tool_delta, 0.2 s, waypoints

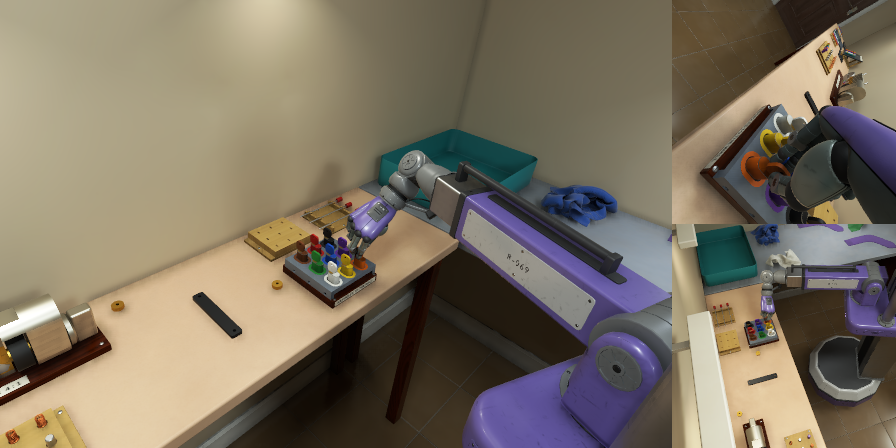R 104 600 833, -23 94 25, -65 4 -76, 3, tips 15 38 122, 24 57 122, 6 56 123, -9 28 64, -18 31 56. Base. Camera 684, 4 54 84, 100 -8 0

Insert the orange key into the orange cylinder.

R499500496500500500503t500498500i500502501m500502500r500500499l501500501 B500500500
